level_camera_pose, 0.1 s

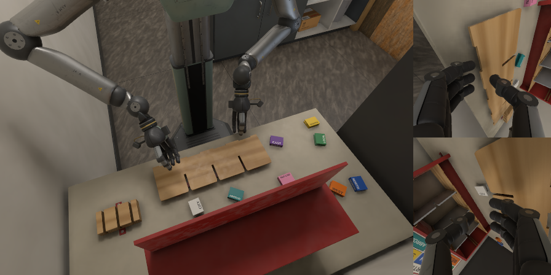R -150 727 346, 44 62 -65, 10 68 73, 24, tips 0 -22 144, 23 20 147, 0 20 147, -23 20 147. L 129 800 538, -1 73 -68, 0 -68 -73, 23, tips 0 22 145, 23 -20 146, 0 -20 146, -23 -20 146. Base. Camera 858, -2 85 53, 100 2 0
R462682337544562435510568573024t500500500i500500500m500500500r500500500 L532700384499573432500432427023t500500500i500500500m500500500r500500500 B500500500

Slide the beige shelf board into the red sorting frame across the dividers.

R457686348544568441480571567024i500501500r500501500 L532700384499573432501432427024
